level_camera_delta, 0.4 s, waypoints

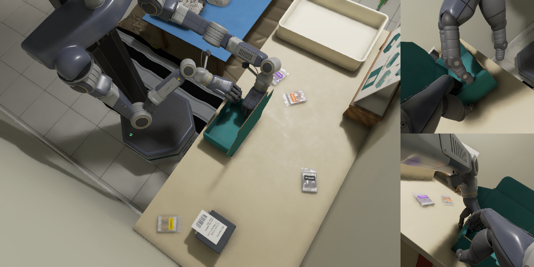R 63 1113 620, 39 92 -3, 83 -36 -42, 58, tips 15 9 124, 21 84 125, 3 82 130, -13 85 122, -27 85 109. L 140 1176 571, 4 100 -3, 62 0 78, 8, tips 14 -36 124, 21 -59 125, 4 -59 124, -12 -59 121, -27 -59 109. Base. Camera 1194, -7 93 36, 100 7 0

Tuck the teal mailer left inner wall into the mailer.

R450463415525504495502t500499500i500500500m500504497r500500500l500501500 L499462498500502499519t500511500i500490500m500491500r500490500l500488500 B500500500
